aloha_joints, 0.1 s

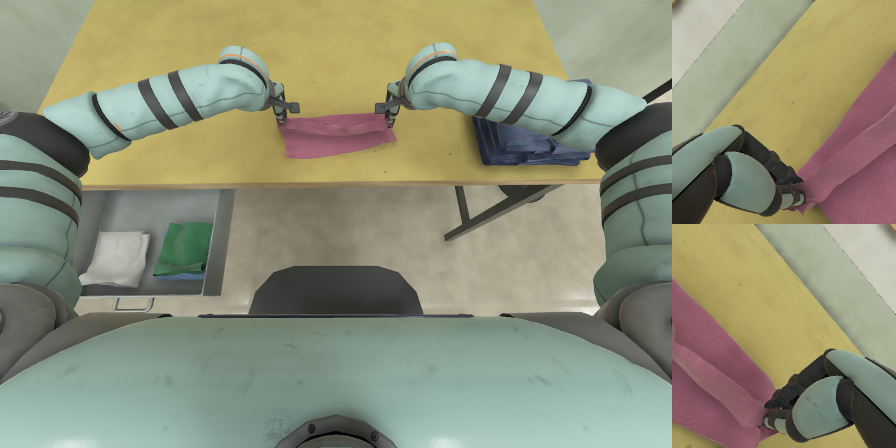R joints 70 52 -66 105 66 -83 92, 556 -133 877, 0 0 -100, 100 9 0, 0, tips 13 32 105, 18 41 105, 4 38 105. L joints 67 50 -64 103 64 -85 94, 563 135 870, 0 -1 -100, -100 4 0, 0, tips 13 -31 105, 18 -41 105, 3 -38 105. Torso joints 226. Base. Head 0 63. Camera 128 0 1321, 32 0 -95, 0 -100 0
[1.176, 0.872, -1.112, 1.799, 1.123, -1.484, 1.633, 0.00, 0.013, -0.031, 0.105, 0.018, -0.041, 0.105, 0.003, -0.038, 0.105, 1.217, 0.909, -1.156, 1.832, 1.152, -1.441, 1.607, 0.00, 0.013, 0.032, 0.105, 0.018, 0.041, 0.105, 0.004, 0.038, 0.105, 0.226, 0.000, 0.000, 0.000, -0.001, 1.100]

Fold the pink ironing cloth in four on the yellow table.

[1.210, 0.851, -1.100, 1.734, 1.156, -1.482, 1.597, 0.01, 0.018, -0.069, 0.084, 0.014, -0.017, 0.091, 0.005, -0.027, 0.098, 1.255, 0.887, -1.143, 1.759, 1.187, -1.443, 1.575, 0.00, 0.017, 0.067, 0.085, 0.014, 0.018, 0.091, 0.005, 0.027, 0.098, 0.226, 0.000, 0.000, 0.000, -0.002, 1.099]
